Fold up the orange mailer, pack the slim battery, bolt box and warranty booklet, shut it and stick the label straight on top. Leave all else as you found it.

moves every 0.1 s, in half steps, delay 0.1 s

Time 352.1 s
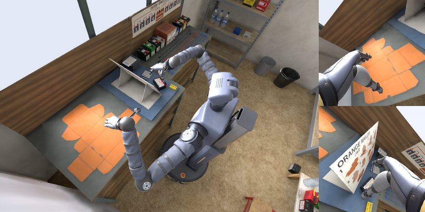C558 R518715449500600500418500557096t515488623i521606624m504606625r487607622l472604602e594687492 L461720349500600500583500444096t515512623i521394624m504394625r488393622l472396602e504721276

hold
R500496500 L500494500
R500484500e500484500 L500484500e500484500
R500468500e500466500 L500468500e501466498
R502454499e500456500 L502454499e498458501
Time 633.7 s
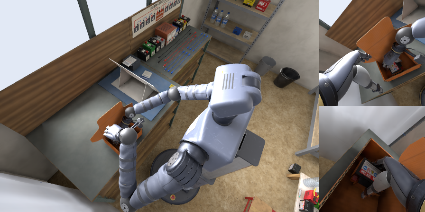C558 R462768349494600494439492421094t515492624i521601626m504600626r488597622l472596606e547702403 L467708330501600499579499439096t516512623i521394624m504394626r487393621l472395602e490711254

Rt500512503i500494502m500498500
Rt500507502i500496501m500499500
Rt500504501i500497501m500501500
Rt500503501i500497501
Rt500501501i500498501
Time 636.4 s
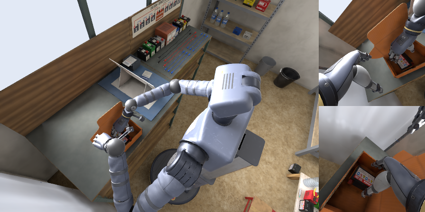C558 R470743353496600494440493420092t515492624i521597627m504602626r488602622l472601604e550695417 L456708318501600499579499439096t516512623i521394624m504394626r487393621l472395602e492704238

R584476549e567492575
R591482551
R591482551
R589484552
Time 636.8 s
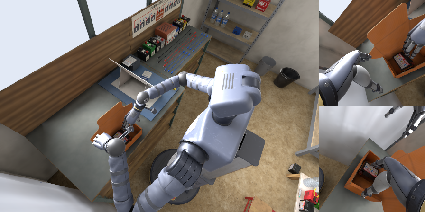C558 R487740363496600494440493420092t515492624i521597627m504602626r488602622l472601604e567694432 L456708318501600499579499439096t516512623i521394624m504394626r487393621l472395602e492704238

R587484552
R589484552
R589484552
R589482552
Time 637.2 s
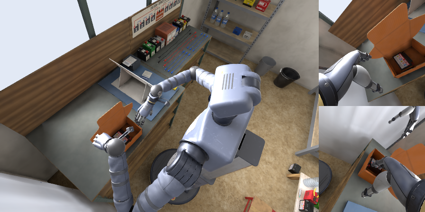C558 R507736375496600494440493420092t515492624i521597627m504602626r488602622l472601604e587690443 L456708318501600499579499439096t516512623i521394624m504394626r487393621l472395602e492704238

R589482552
R587482552
R579484546e591452520
R547490526
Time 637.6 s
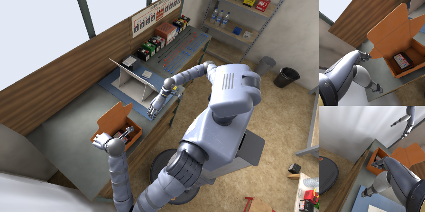C558 R526732386496600494440493420092t515492624i521597627m504602626r488602622l472601604e609681449 L456708318501600499579499439096t516512623i521394624m504394626r487393621l472395602e492704238

hold
hold
hold
hold
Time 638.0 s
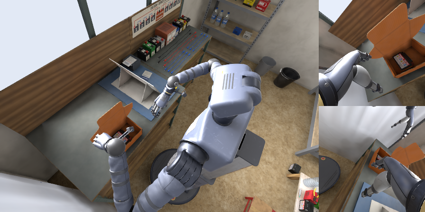C558 R527732387497600494441493420092t515492624i521597627m504602626r488602622l472601604e610680449 L456708318501600499579499439096t516512623i521394624m504394626r487393621l472395602e492704238

R502500499
L504498501
L504498501
hold
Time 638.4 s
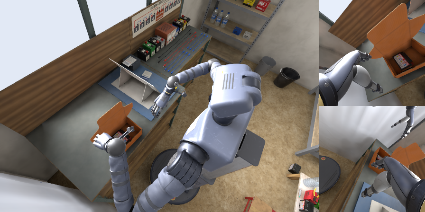C558 R528732387497600494441493420092t515492624i521597627m504602626r488602622l472601604e610680449 L457708318501600499579499439096t516512623i521394624m504394626r487393621l472395602e491704239

hold
hold
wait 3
R500504500 L500504500
R500516500e500516500 L500516500e500516500
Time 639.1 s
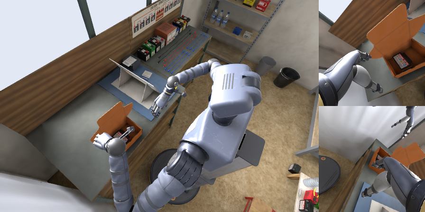C558 R527732387497600494440493420092t515492624i521597627m504602626r488602622l472601604e610680449 L457708318501600499579499439096t516512623i521394624m504394626r487393621l472395602e492704238

R500532500e500534500 L500532500e500534500
R500546500e500544500 L500546500e501542498
R498554501e501546498 L500554500e507544496
R500546500e500542500 L500546500e503542497
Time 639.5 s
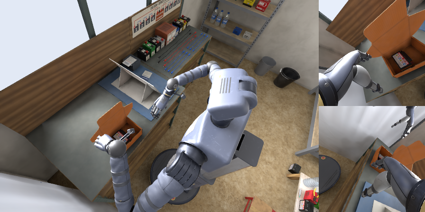C558 R527740387497600494440493420092t515492624i521597627m504602626r488602622l472601604e610689449 L456716318501600499579499439096t516512623i521394624m504394626r487393621l472395602e493712238

R502540499e500540500 L500540500e500540500
R502538499e500538500 L500538500e498540501
R500536500e500538500 L502536499e498540501
R501526502e501534502 L500524500e491536505
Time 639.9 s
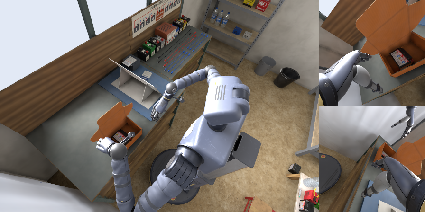C558 R528750387497600494440493420092t515492624i521597627m504602626r488602622l472601604e610697449 L457727318501600499579499439096t516512623i521394624m504394626r487393621l472395602e492721238

L500510500
R500500500
hold
hold
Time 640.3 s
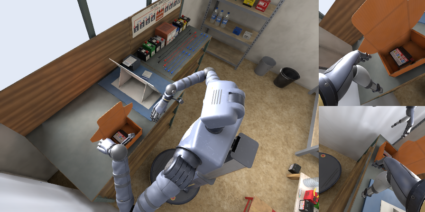C558 R527751387497600494441493420092t515492624i521597627m504602626r488602622l472601604e610699449 L457728318501600499579499439096t516512623i521394624m504394626r487393621l472395602e491723239

hold
hold
hold
hold
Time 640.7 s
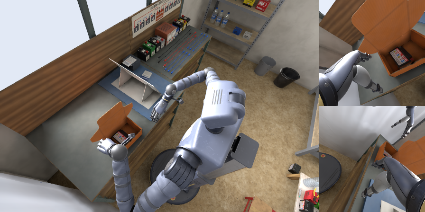C558 R528752387497600494440493420092t515492624i521597627m504602626r488602622l472601604e610699449 L457728318501600499579499439096t516512623i521394624m504394626r487393621l472395602e492723238

hold
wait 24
R495494497499500502500t500501500i500506498l500499500
R470470483495500512500t500505500i500502499m500496500r500496500l500496502
R446444470490500524500i500502499l500498501
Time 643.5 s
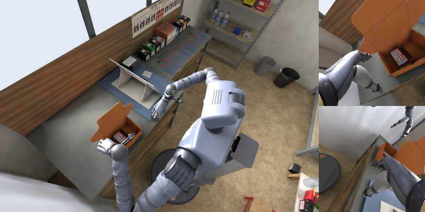C558 R525749385493599492441489420090t515494624i521598627m504601626r488602622l472600604e609700449 L457728318501600499579499439096t516512623i521394624m504394626r487393621l472395602e492723238

R434432464489500528500m500496500l500501500
R434430464487502529500m500498500r500498500l500499501
R436426466485502529500
R442422471485504529500t500501500i500507498m500501500
